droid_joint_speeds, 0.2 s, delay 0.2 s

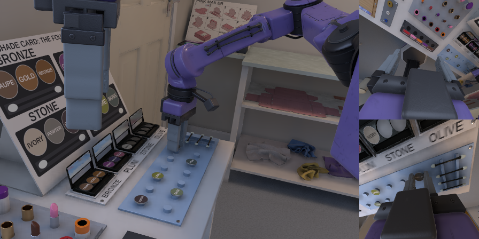R joints 45 104 114 121 -69 -80 76, 347 -459 22, 0 0 -100, -56 -83 0, 25. L joints 146 -5 38 72 11 -93 67, 513 0 294, 0 0 -100, 0 -100 0, 94. Torso joints 623. Base. Camera 480 336 409, -16 -92 -37, -99 13 10

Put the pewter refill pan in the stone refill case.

[0.19, -0.79, 0.22, -0.86, 0.08, -0.67, -0.24, 0.76, 0.00, 0.00, 0.00, 0.00, 0.00, 0.00, 0.00, 0.00, 0.000, 0.000, 0.000, 0.00]
